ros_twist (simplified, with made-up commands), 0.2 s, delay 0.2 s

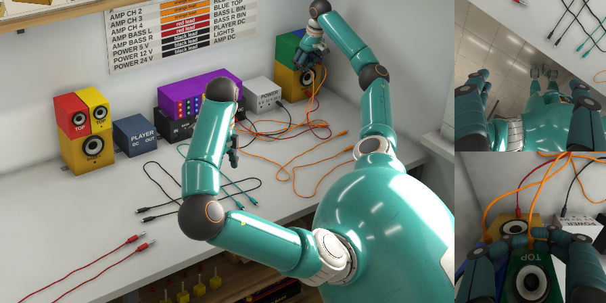R 473 -678 142, 16 -8 -98, 45 89 1, 4, tips 0 -11 129, 12 8 129, -12 10 132. L 371 168 258, 0 0 -100, 0 -100 0, 126, tips 0 75 145, 12 -74 147, -12 -74 147. Base. Camera -224 1350 1231, 36 -74 -56, -89 -45 2

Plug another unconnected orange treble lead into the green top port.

right_twist: {linear: {x: 0.011, y: -0.007, z: 0.000}, angular: {x: 0.01, y: -0.04, z: 0.00}}
right_gripper: {position: 0.000}
right_thumb: {thumb_x: 0.000, thumb_y: 0.005, thumb_z: -0.001}
right_index: {index_x: 0.000, index_y: 0.000, index_z: 0.000}
right_middle: {middle_x: 0.000, middle_y: 0.000, middle_z: 0.000}
left_twist: {linear: {x: 0.000, y: 0.000, z: 0.000}, angular: {x: 0.00, y: 0.00, z: 0.00}}
left_gripper: {position: 0.126}
left_thumb: {thumb_x: 0.000, thumb_y: 0.000, thumb_z: 0.000}
left_index: {index_x: 0.000, index_y: 0.000, index_z: 0.000}
left_middle: {middle_x: 0.000, middle_y: 0.000, middle_z: 0.000}
cmd_vel: {linear: {x: 0.000, y: 0.000}, angular: {z: 0.00}}
